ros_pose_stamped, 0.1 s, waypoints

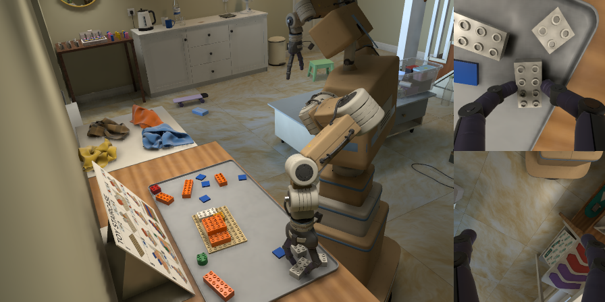R 348 -213 272, 0 0 -100, 0 100 0, 126, tips 0 -74 146, 0 74 147. L -75 644 28, 0 0 -100, -99 16 0, 27, tips 0 22 146, 0 -22 147. Base. Camera -360 1306 814, 53 -69 -50, -82 -57 -8
right_pose: {position: {x: 0.3482, y: -0.2131, z: 0.2718}, orientation: {x: 0.000, y: -1.000, z: 0.000, w: 0.001}}
right_gripper: {position: 0.1261}
right_thumb: {thumb_x: 0.0000, thumb_y: -0.0744, thumb_z: 0.1461}
right_index: {index_x: 0.0000, index_y: 0.0737, index_z: 0.1467}
left_pose: {position: {x: -0.0755, y: 0.6436, z: 0.0285}, orientation: {x: 0.649, y: -0.761, z: 0.001, w: 0.000}}
left_gripper: {position: 0.0270}
left_thumb: {thumb_x: 0.0000, thumb_y: 0.0217, thumb_z: 0.1459}
left_index: {index_x: 0.0000, index_y: -0.0219, index_z: 0.1467}
base: {forward: 0.0000, left: 0.0000, turn_left: 0.000}

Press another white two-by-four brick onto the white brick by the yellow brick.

right_pose: {position: {x: 0.3487, y: -0.2128, z: 0.2718}, orientation: {x: 0.000, y: -1.000, z: -0.001, w: 0.000}}
right_index: {index_x: 0.0000, index_y: 0.0736, index_z: 0.1468}
left_pose: {position: {x: -0.0750, y: 0.6432, z: 0.0297}, orientation: {x: 0.649, y: -0.761, z: 0.002, w: 0.000}}
left_gripper: {position: 0.0101}
left_thumb: {thumb_x: 0.0000, thumb_y: -0.0043, thumb_z: 0.1329}
left_index: {index_x: 0.0000, index_y: 0.0161, index_z: 0.1257}
base: {forward: 0.0003, left: -0.0002, turn_left: -0.001}
